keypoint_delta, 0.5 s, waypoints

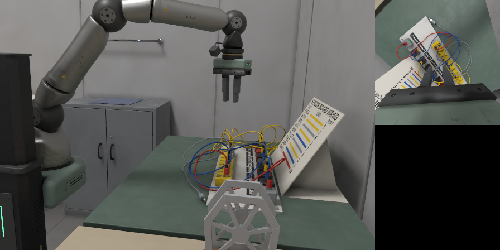R 139 124 1022, 2 100 3, -78 0 62, 24. Base. Camera 413, 1 21 98, 100 -3 0

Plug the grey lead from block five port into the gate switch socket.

R464544482485496464472495441
